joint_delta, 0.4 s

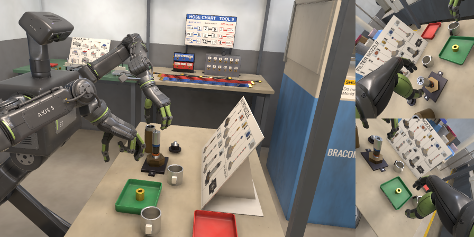R joints 114 76 -88 134 89 -74 39, 375 -230 177, 0 0 -100, 92 38 0, 69, tips 15 5 124, 24 88 125, 7 89 125, -10 40 66, -21 39 60. L joints 128 34 -109 119 88 -56 59, 428 40 181, 0 0 -100, -87 50 0, 59, tips 15 -10 124, 24 -84 125, 7 -84 125, -10 -40 66, -21 -39 60. Torso joints 350. Base. Camera 581 -942 572, -7 94 -35, 99 10 6

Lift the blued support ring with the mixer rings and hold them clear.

R501501501500501500500499t500500500i500500500m500500500r500500500l500500499 L435487444539353545600499t500500500i500500500m500500500r500500500l500500500 B500500500
